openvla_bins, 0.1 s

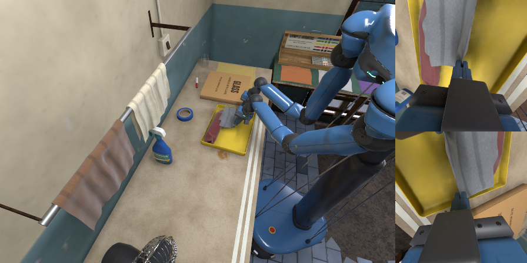R 290 -153 1395, -36 58 73, -87 -50 -3, 3. L 244 -58 1314, -32 49 81, 88 46 7, 4. Base. Camera 1845, -1 -66 -75

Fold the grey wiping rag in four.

134 132 130 127 130 126 0 133 132 129 127 130 127 11 128 128 128
